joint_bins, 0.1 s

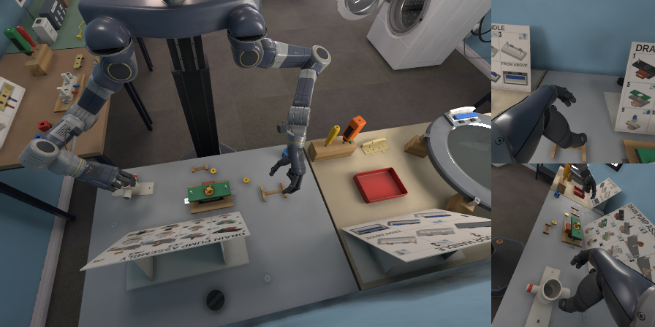R joints 82 49 -65 99 87 -104 -55, 363 -303 136, -12 4 -99, 36 93 0, 74, tips 15 3 124, 24 91 126, 6 92 125, -10 40 66, -21 39 59. L joints 88 72 -102 113 57 -36 68, 486 253 152, 23 -58 -78, -93 -36 0, 66, tips 15 -6 124, 24 -87 125, 6 -87 125, -10 -40 66, -21 -39 60. Torso joints 584. Base. Camera 790 44 863, -49 13 -86, 21 98 3

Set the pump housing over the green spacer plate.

135 134 117 130 134 132 110 195 128 128 128 128 128 128 128 128 128 128 128 128 128 128 128 128 128 128 128 128 128 128 175 128 128 128 128 128 128 128 128 128 128 128 128 128 128 128 128 128 128 128
